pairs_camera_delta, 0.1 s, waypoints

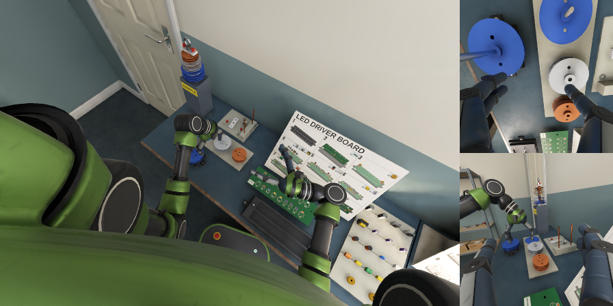R 140 26 693, -62 -69 36, 78 -55 29, 126, tips 0 -75 146, 12 74 147, -12 74 147. L -90 -37 872, -1 46 89, 77 -56 30, 92, tips 0 55 145, 12 -54 147, -12 -54 147. Camera 848, 0 -46 -89

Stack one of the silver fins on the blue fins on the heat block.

R: position x=+0 y=+0 z=+0 rotation rx=+0.2 ry=-0.1 rz=+0.1 thumb thumb_x=+0 thumb_y=+0 thumb_z=+0 index index_x=+0 index_y=+0 index_z=+0 middle middle_x=+0 middle_y=+0 middle_z=+0 | L: position x=+35 y=-25 z=+25 rotation rx=+0.2 ry=+0.1 rz=+0.0 grip=+1 thumb thumb_x=+0 thumb_y=+0 thumb_z=+0 index index_x=+0 index_y=+0 index_z=+0 middle middle_x=+0 middle_y=-1 middle_z=+0
